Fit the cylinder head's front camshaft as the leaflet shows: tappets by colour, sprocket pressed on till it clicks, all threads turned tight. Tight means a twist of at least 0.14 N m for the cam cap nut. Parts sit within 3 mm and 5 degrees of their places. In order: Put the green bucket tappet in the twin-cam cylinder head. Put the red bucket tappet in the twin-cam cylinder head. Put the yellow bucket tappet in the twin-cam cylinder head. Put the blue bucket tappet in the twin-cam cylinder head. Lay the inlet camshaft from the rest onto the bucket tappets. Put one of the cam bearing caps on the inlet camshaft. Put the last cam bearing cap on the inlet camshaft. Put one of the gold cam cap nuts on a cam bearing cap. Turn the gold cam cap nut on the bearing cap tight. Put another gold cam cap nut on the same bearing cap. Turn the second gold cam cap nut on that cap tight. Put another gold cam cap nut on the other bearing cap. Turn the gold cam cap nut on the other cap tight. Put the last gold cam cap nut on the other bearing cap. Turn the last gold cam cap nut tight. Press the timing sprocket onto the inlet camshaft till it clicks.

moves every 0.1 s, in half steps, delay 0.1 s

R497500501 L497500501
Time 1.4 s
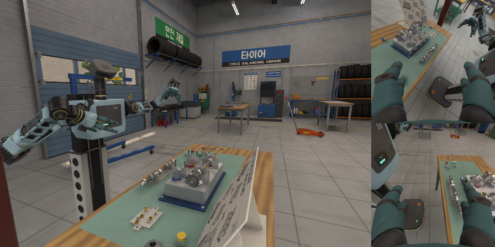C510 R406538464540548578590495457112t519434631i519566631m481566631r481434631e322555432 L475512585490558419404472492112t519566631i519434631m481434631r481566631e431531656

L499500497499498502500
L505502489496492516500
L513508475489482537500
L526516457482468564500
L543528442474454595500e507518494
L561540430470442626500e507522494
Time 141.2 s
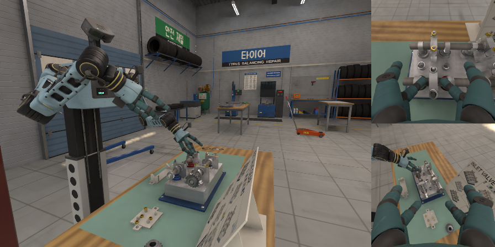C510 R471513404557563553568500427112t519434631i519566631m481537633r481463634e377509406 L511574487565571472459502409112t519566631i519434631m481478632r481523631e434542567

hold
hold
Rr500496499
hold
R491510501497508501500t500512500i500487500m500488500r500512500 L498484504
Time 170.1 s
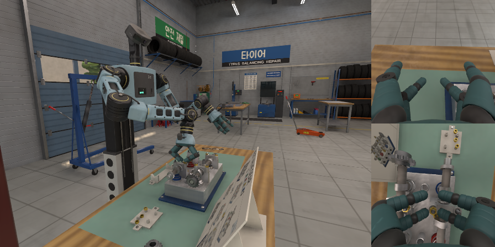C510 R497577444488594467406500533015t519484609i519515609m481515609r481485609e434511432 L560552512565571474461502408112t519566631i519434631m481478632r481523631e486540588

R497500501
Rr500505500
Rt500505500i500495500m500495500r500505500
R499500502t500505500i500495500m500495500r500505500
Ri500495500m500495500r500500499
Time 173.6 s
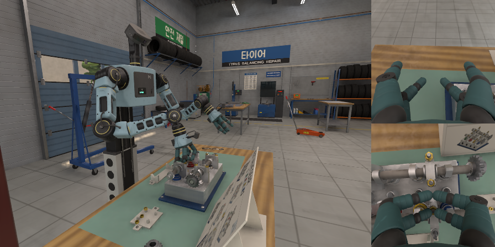C510 R503577447528594481444500417000t519492608i519507608m481510609r481490609e412539452 L560552512565571474461502408112t519566631i519434631m481478632r481523631e486540587

R493502495498540499500t500505496i500494495m500491493r500510493
Ri500493495m500490493r500511493
Rt500503498i500496497m500492494r500509494
Rt500499501i500502501m500497498r500504498
Rt500498502m500497499r500503499
R498500499t500496502i500504502m500499499r500501499
Rt500494501i500507502m500503500r500498500
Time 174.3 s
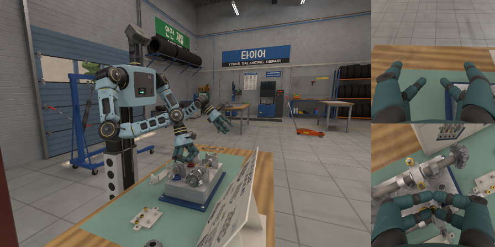C510 R502577445522594474424500435000t519493608i519507607m481510609r481490609e415542458 L560552512565571474461502408112t519566631i519434631m481478632r481523631e486540587

R498498499t500492501i500508502m500505500r500495500
R499496502500492500500r500494500
R503496508500452500500t500497500m500504500e484488470
R507498516500404500500r500498500
R509498521500368500500m500501500
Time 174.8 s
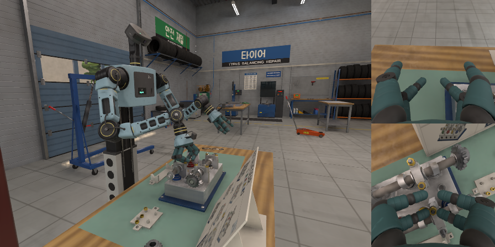C510 R503577446524594475428499430014t519484609i519515609m481514609r481485609e415541457 L560552512565571474461502408112t519566631i519434631m481478632r481523631e486540587

R507498525500352500500
R502498527503348499500
R498498527503346499500
R491496527503344499500
R486496524503344499500
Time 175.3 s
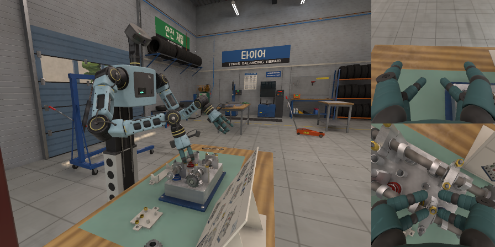C510 R504577451533594505519499402015t519484609i519515609m481515609r481485609e410534444 L560552512565571474461502408112t519566631i519434631m481478632r481523631e486540588

R481496520503344499500
R478496517503346499500
R476496512502346501500
R475496507502346501500
R473498502502346501500
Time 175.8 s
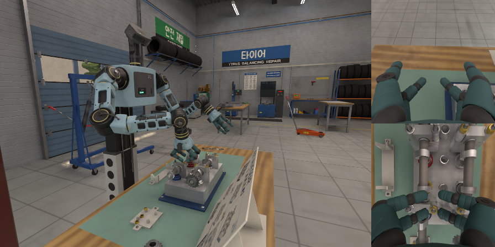C510 R500577455510594532596500472015t519484609i519515609m481515609r481485609e418527437 L560552512566571474461502408112t519566631i519434631m481478632r481523631e486540588

R474498496502344501500
R476498490500346500500
R477496486499346502500
R483496482499346502500
R487498479499346502500
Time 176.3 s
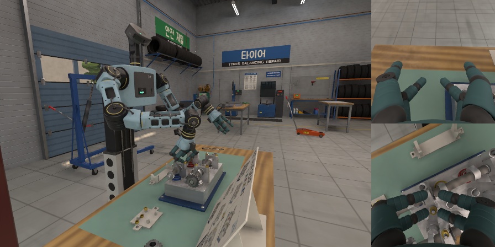C510 R494577454476594523569500572015t519484609i519515609m481515609r481485609e431521437 L560552512566571474461502408112t519566631i519434631m481478632r481523631e486540588

R493498475499346502500
R499498476500346500500
R505498476500346500500
R509498478500346500500
R512498481499346502500
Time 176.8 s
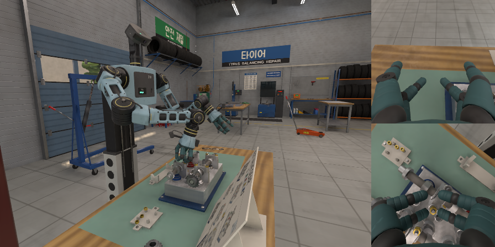C510 R493577448468594489468500595015t519484609i519515609m481515609r481485609e437516437 L560552512565571474461502408112t519566631i519434631m481478632r481523631e486540588

R515498485500354500500
R512498492500394500500
R505500498500442500500
R502498501
hold
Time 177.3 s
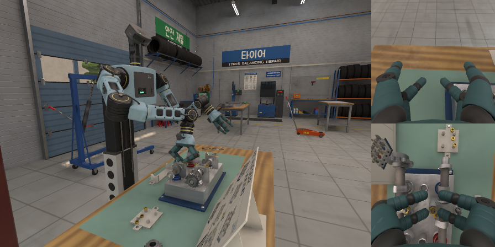C510 R496577444488594468406500535015t519484609i519515609m481515609r481485609e434511432 L560552512565571474461502408112t519566631i519434631m481478632r481523631e486540588

hold
hold
hold
Rt500505500i500495499m500495500r500505500
R497500501
Ri500495500
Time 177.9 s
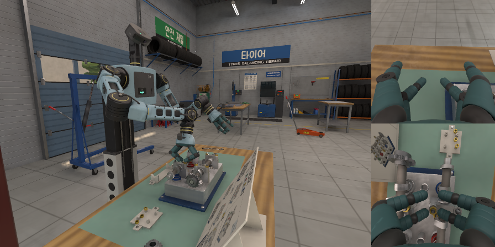C510 R497577444488594468406500533014t519485609i519515609m481514609r481485609e434511432 L560552512565571474461502408112t519566631i519434631m481478632r481523631e486540588

Rt500505500i500495500m500495500r500505500
R499500502t500505500i500495500m500495500r500505500
Rt500505500i500495500m500495500r500505500
Rt500504500i500495500m500500499r500500499
Rt500500499i500499498m500497497r500503497
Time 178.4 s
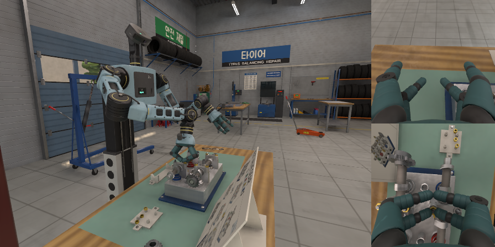C510 R497577444488594468406500534000t519493609i519508609m481509610r481490610e434511432 L560552512565571474461502408112t519566631i519434631m481478632r481523631e486540588

R497504501500508500500i500499498m500497497r500503497
R491502505500548500500e515504511
R485502511500594500500
R482502517500632500500t500502498i500496497m500494496r500506496
R483502521500648500500t500505497i500493495m500490494r500509494
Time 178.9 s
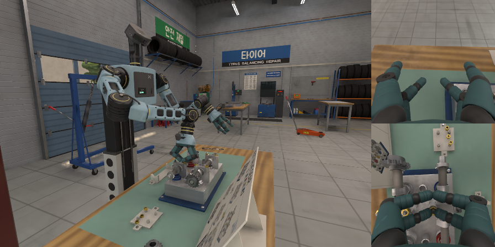C510 R495577445482594471415500552000t519493608i519507608m481510609r481490609e435512433 L560552512566571474461502408112t519566631i519434631m481478632r481523631e486540588

R487502525499654502500t500504498i500495496m500491495r500508495
R490502529499656502500t500500501i500501500m500496498r500503498
R497502529499656502500m500497498
R502502527499656502500t500499500r500503498
R509502525501656503500
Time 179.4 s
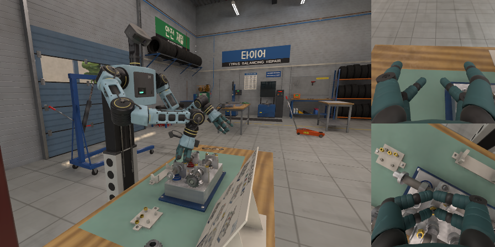C510 R493577450467594501504500600000t519493608i519507608m481510609r481490609e436517437 L560552512565571474461502408112t519566631i519434631m481478632r481523631e486540587

R512502522501656503500t500501499i500498499m500495498r500504498
R518502520502656501500t500503497i500494496m500492495r500508495e450526495
R520502515500656500500t500505496i500492494m500490493r500510493
R522502509502656501500t500503498i500495497m500492495r500508495
R524502504502656501500t500500501i500501500m500497498r500504498
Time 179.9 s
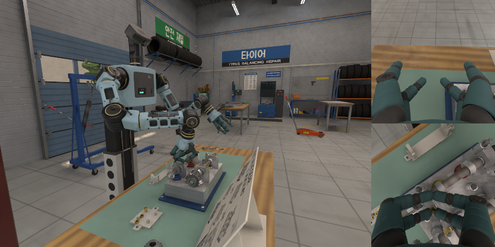C510 R496577455486594530590500543000t519494607i519505607m481509609r481490609e427523437 L560552512565571474461502408112t519566631i519434631m481478632r481523631e486540588

R524502499502656501500t500499501i500501501r500503498
R523502492503656499500i500501500
R521502487501656498500
R516500483501656498500t500501499i500498499m500496498r500504498
R511500479501654498500t500504497i500495496m500492495r500508495
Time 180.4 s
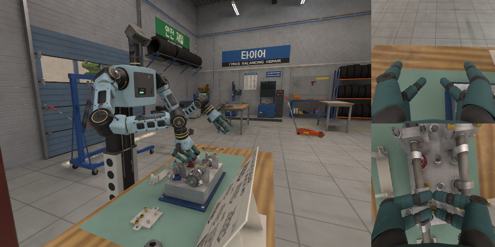C510 R502577454520594526579500439000t519493608i519507608m481510609r481490609e415528438 L560552512565571474461502408112t519566631i519434631m481478632r481523631e486540587

R507500477501654498500t500505496i500492494m500490493r500510493
R502502475501656498500t500503498i500495497m500492495r500508495
R497502475499656497500t500499501i500500501m500497498r500504498
R490502477499656497500i500502501r500503498
R487502479499648497500t500499501m500497499
